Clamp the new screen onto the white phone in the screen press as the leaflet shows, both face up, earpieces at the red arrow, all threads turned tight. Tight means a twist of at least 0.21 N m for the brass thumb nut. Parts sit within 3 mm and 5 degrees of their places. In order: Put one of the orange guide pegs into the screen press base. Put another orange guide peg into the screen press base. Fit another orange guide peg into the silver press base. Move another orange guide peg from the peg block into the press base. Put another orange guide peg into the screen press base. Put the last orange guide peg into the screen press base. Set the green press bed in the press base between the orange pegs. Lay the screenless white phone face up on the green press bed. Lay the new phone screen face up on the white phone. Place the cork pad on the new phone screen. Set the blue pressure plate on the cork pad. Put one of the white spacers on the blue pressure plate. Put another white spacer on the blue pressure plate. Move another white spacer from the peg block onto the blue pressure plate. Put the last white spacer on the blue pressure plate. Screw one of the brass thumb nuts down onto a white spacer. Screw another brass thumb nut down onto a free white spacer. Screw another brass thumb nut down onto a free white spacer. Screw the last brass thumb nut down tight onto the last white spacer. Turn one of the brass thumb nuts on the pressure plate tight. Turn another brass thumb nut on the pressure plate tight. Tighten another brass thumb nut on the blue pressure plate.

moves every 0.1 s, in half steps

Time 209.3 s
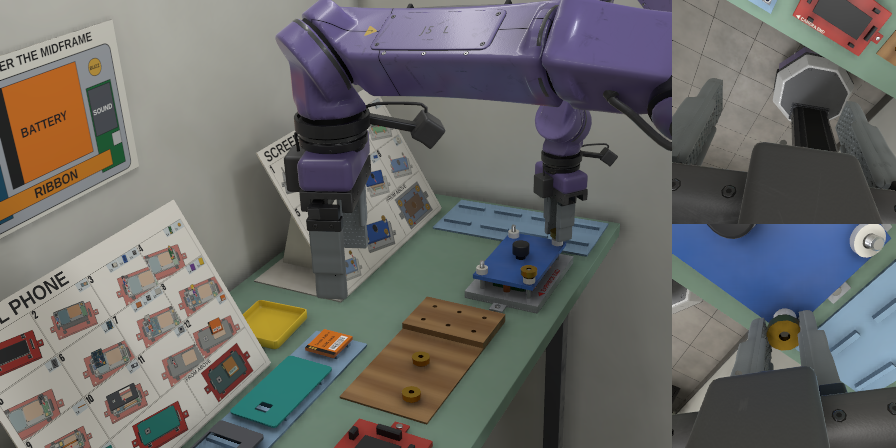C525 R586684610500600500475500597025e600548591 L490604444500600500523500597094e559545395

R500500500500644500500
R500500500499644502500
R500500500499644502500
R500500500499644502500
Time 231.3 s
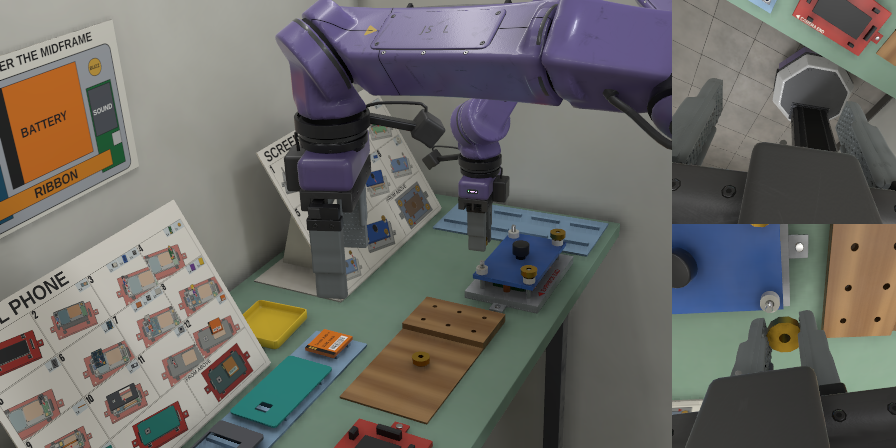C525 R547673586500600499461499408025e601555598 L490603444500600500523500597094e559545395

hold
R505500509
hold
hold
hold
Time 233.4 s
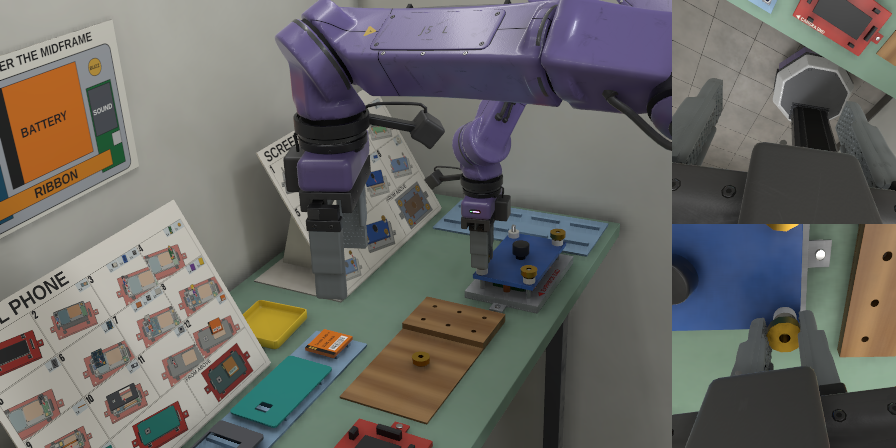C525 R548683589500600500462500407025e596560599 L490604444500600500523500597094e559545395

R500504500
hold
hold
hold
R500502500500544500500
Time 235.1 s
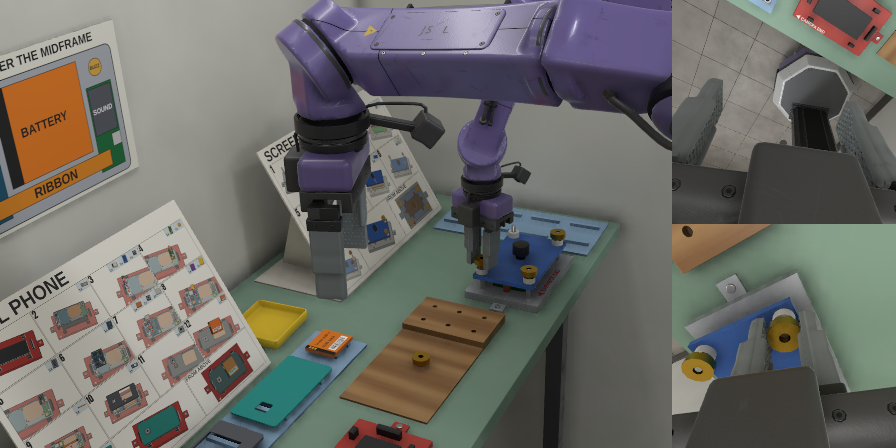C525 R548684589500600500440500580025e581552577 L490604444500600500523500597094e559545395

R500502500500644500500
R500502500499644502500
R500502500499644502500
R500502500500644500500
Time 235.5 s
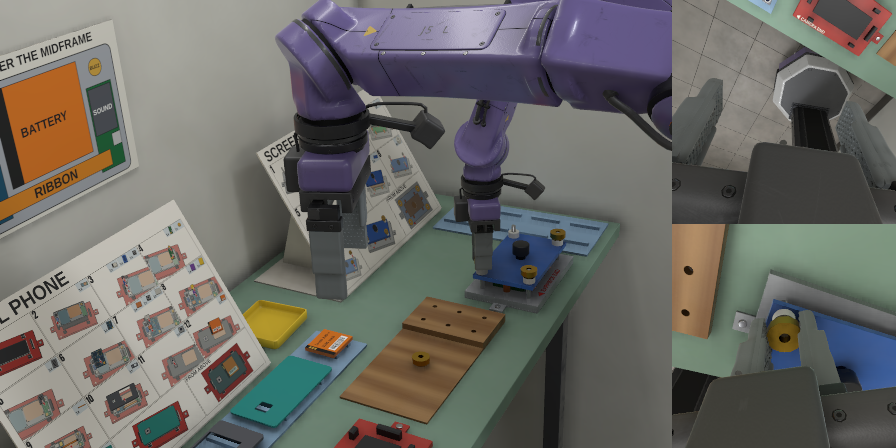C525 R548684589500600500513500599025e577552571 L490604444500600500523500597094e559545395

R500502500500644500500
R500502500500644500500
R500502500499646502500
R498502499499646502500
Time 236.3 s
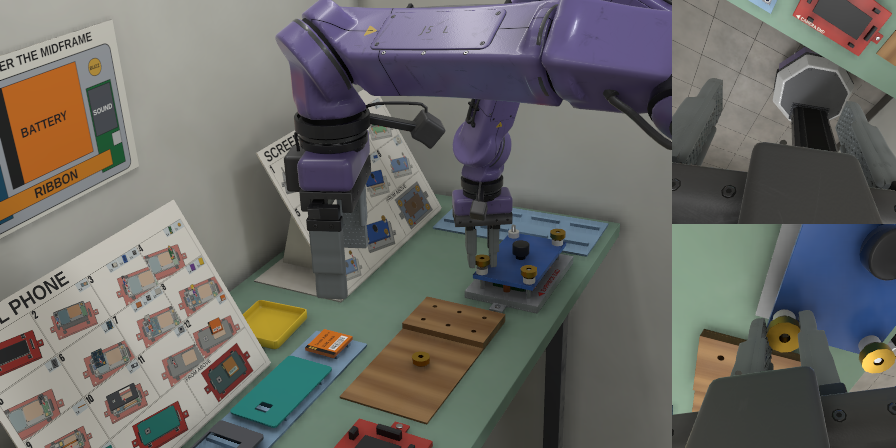C525 R549684589500600500599500486025e571554557 L490603444500600500523500597094e559545395

R498502499499644502500
R498502499499644502500
R498502499500638500500
R498502499500600500500
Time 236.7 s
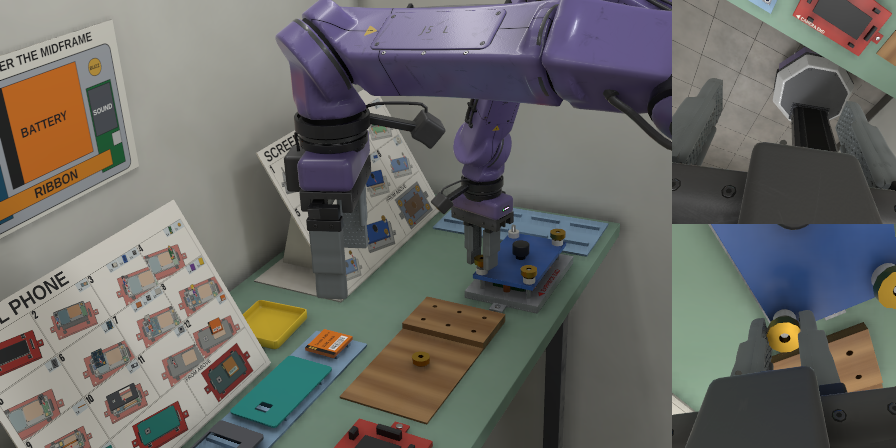C525 R549684589500600500561500421025e568557551 L490603444500600500523500597094e559545395

R498502499500552500511
R498502499500482500500e500500500
R500500500500422500500
R500500500500382500500
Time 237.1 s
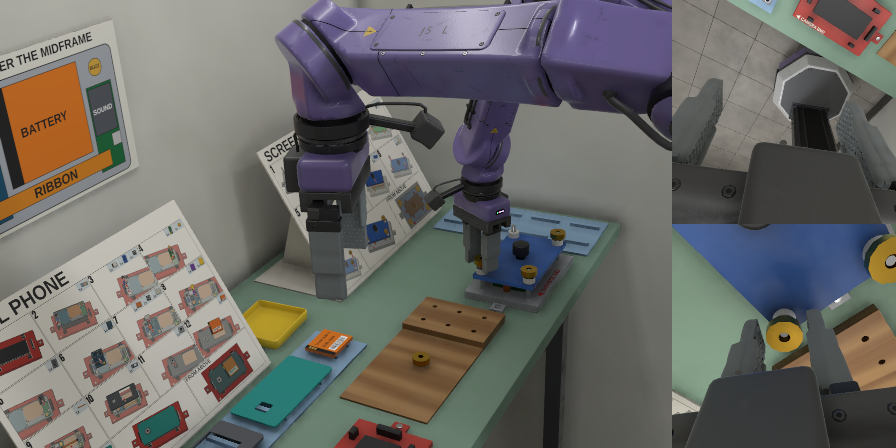C525 R548684589500600500554500416036e568557550 L490604444500600500523500597094e559545395

R502500501500364500500
R500500500500358500500
R500498500500356500500
R500500500500356500500e517486541
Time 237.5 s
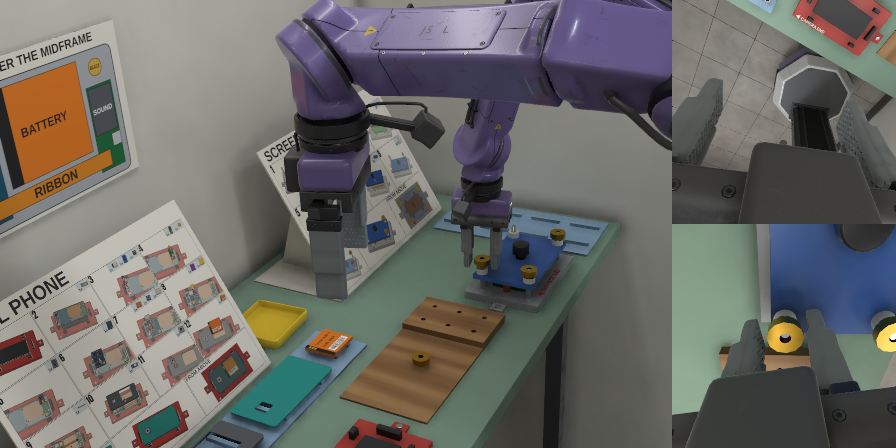C525 R548684589500600500597500476036e570555557 L490603444500600500523500597094e559545395

R500500500502356501500
R500500500502356501500
R500500500500354500500
R500500500501354498500
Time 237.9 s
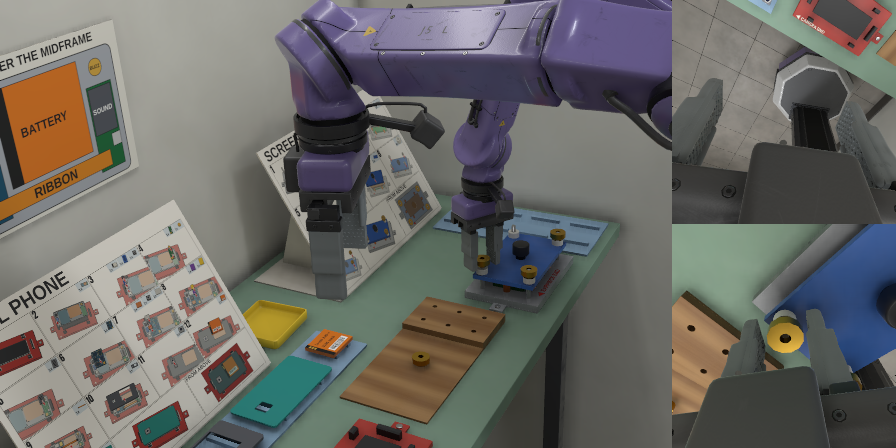C525 R548684589500600500586500551036e573553564 L490604444500600500523500597094e559545395

R499498502501356498500
R500498500500356500500
R500500500500356500500
R500500500500356500500
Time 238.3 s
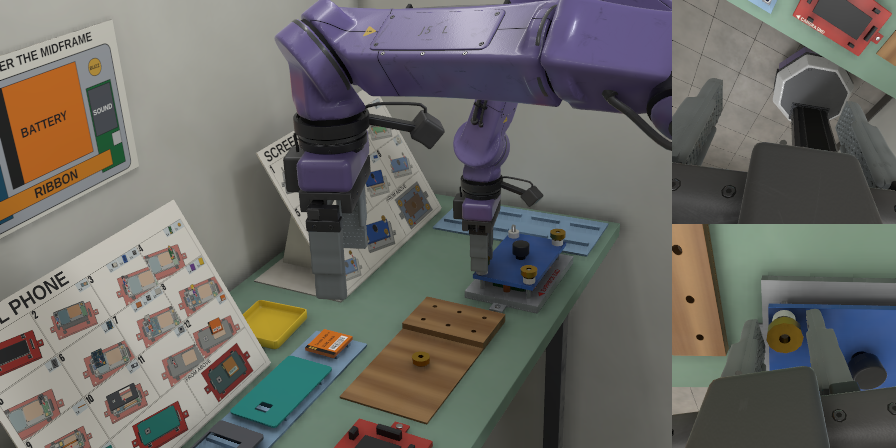C525 R548684589500600500514500599036e578552572 L490604444500600500523500597094e559545395

R500500500500356500500
R499500502502356501500
R500500500502356501500
R500500500502356501500
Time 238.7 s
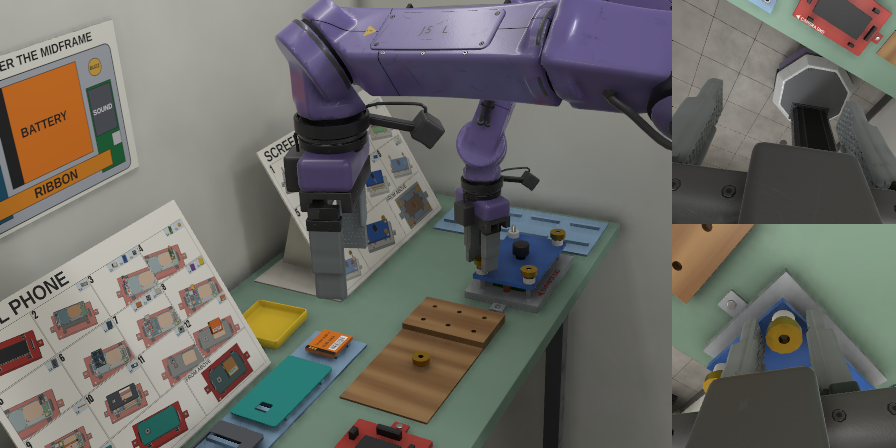C525 R548684589500600500448500586036e580552577 L490604444500600500523500597094e559545395

R500500500501356498500
R500500500501356498500
R499500502501356498500
R499500502500356500500
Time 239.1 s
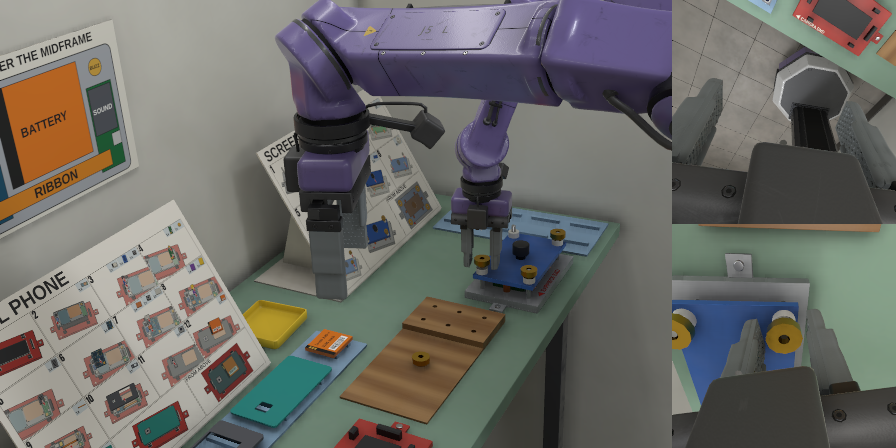C525 R548684589500600500403500524036e585554585 L490604444500600500523500597094e559545395

R500500500500356500500
R502500501502356501500
R502500501502356501500
R500500500502356501500
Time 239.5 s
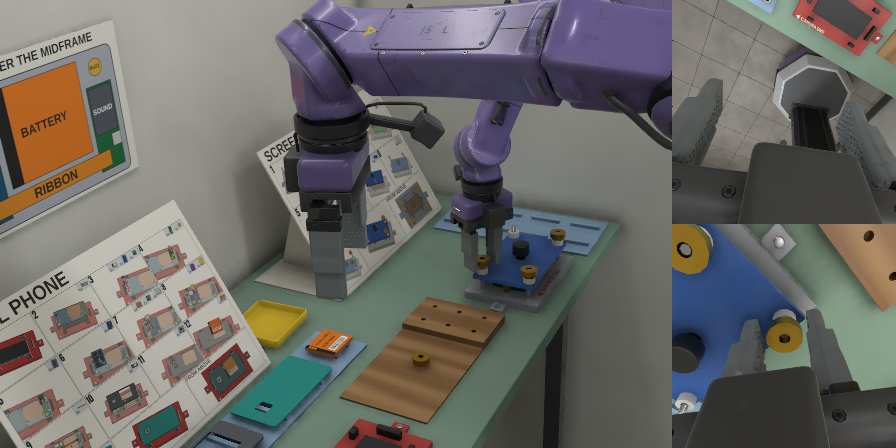C525 R548684589500600500415500448036e591557593 L490604444500600500523500597094e559545395

R500498500500364500500
R500498500500400500500
R499500502500442500500
hold
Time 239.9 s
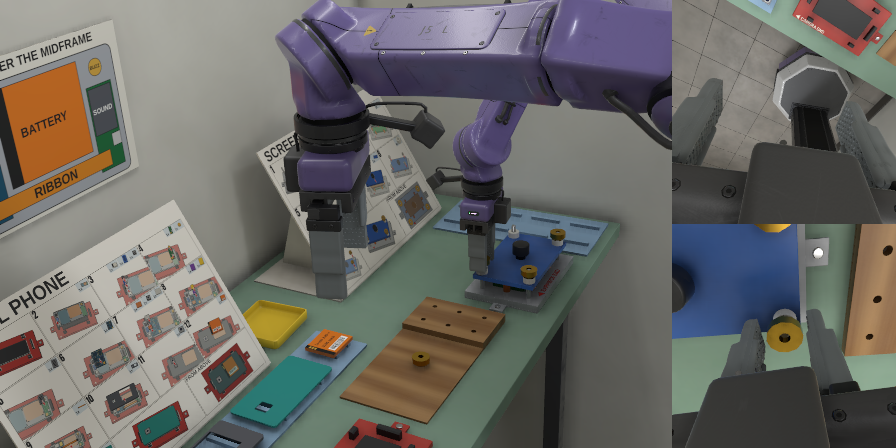C525 R548684589500600500461500408036e596561600 L490603444500600500523500597094e559545395

R500500500
hold
hold
R500500500500544500464
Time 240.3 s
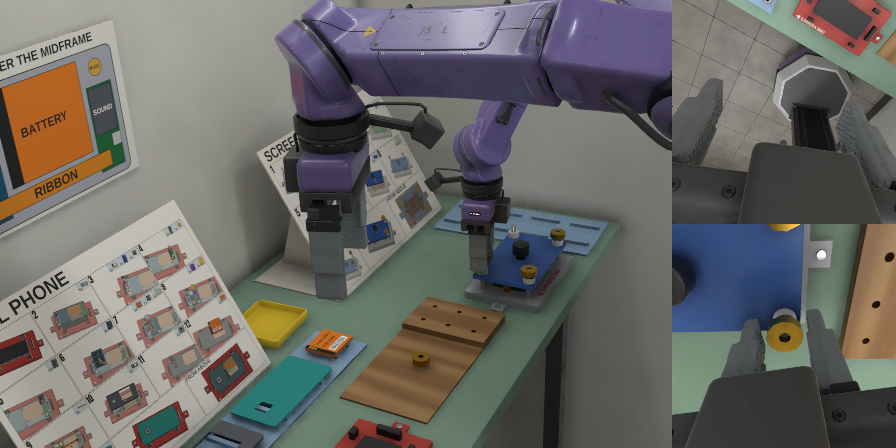C525 R548684589500600500463500407036e596561600 L490604444500600500523500597094e559545395

R500500500500588500500
R500500500500624500500
R500500500500638500500
R500500500500642500500
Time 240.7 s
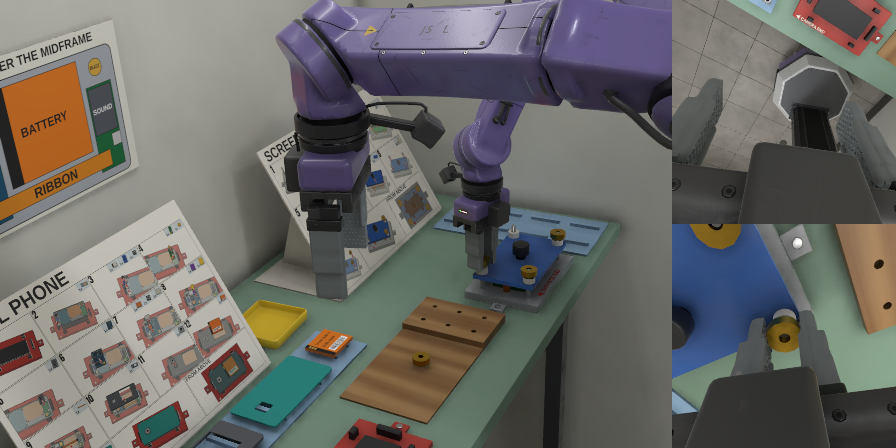C525 R548684589500600500420500440025e592557594 L490604444500600500523500597094e559545395

R500500500500644500500
R500500500500644500500
R500500500499644502500
R498500499499644502500
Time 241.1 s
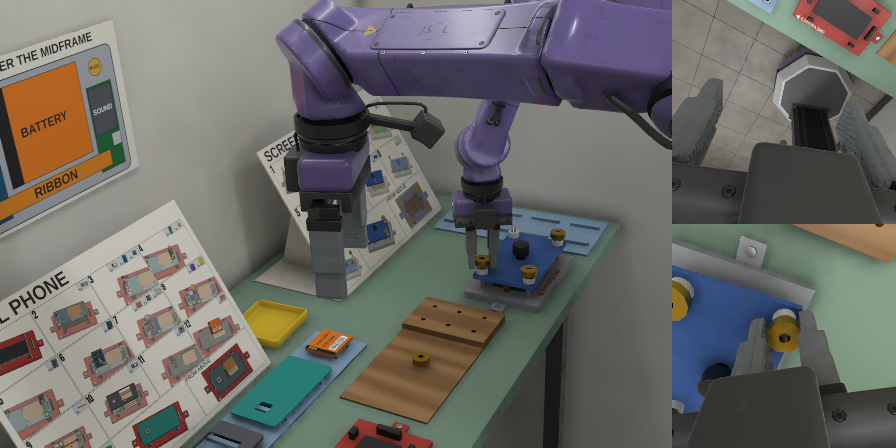C525 R548684589500600500401500513025e586554586 L490604444500600500523500597094e559545395

R498500499500644500500
R498500499500644500500
R498500499500644500500
R497500500500644500500
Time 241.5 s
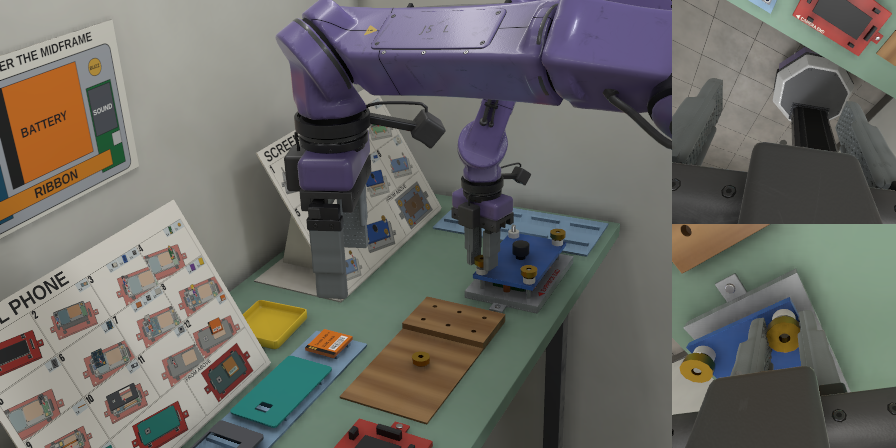C525 R549684589500600500439500580025e581553578 L490603444500600500523500597094e559545395

R497500500500644500500
R497500500499644502500
R497500500499644502500
R497500500499644502500
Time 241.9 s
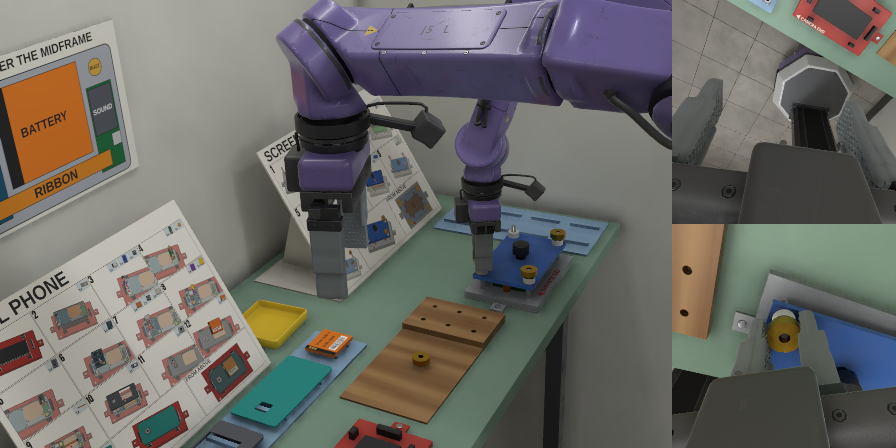C525 R549684589500600500513500599025e577552572 L490603444500600500523500597094e559545395

R497500500500644500500
R497500500500644500500
R497500500499644502500
R497500500499646502500e478508450
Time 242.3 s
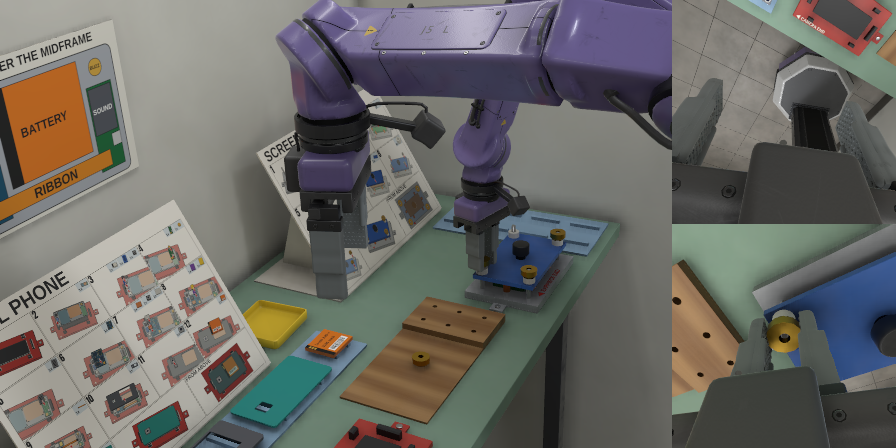C525 R549684589500600500580500561025e574553565 L490603444500600500523500597094e559545395

R497500500499644502500
R497500500502644501500
R497500500502644501500
R497500500500644500500
